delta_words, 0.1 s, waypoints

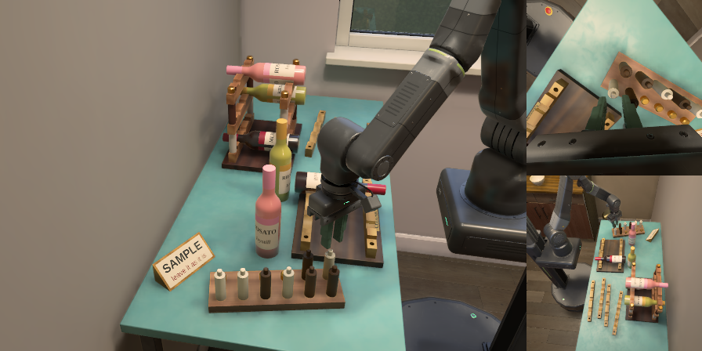R 148 624 711, 0 100 0, -80 0 -60, 24. Base. Camera 757, 1 55 83, 100 -1 0

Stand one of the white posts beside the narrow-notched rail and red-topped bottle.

R right 2 down 32 away 2 tipaway 0 B500500500
